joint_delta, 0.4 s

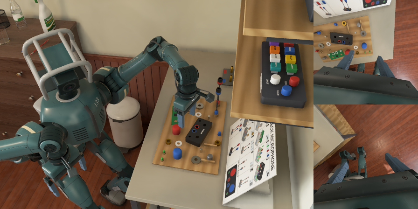R joints -8 131 42 110 -41 98 -137, 321 -265 276, 0 0 -100, 0 -100 0, 110. L joints 136 25 -117 68 -50 101 -142, 499 176 285, 1 0 -100, 0 -100 0, 68. Torso joints 243. Base. Camera 931 -518 1152, -46 55 -69, 80 59 -6

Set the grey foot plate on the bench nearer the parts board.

R500501500500500501500500 L535641465565449522422473 B500500500
